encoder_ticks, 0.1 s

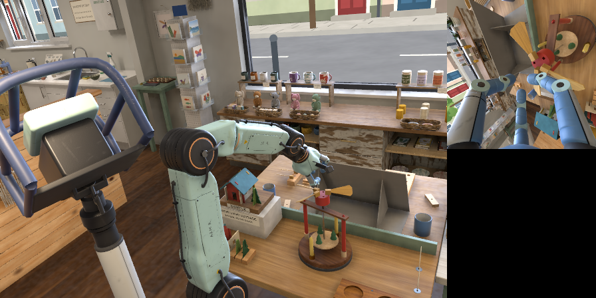R joints 87 -1 115 20 27 -158, 49 -524 351, 9 -64 -77, 55 67 -50, 24, tips 0 -20 147, 18 10 146, -17 10 147. Torso joints 282. Base. Camera -613 362 987, 72 -55 -42, -65 -74 -14
3042,2040,3353,2277,2351,249,24,0,-20,147,18,10,146,-17,10,147,282,0,0,2048

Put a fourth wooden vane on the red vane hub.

3047,2019,3387,2348,2292,200,24,0,-20,147,17,10,147,-17,10,147,282,0,0,2048
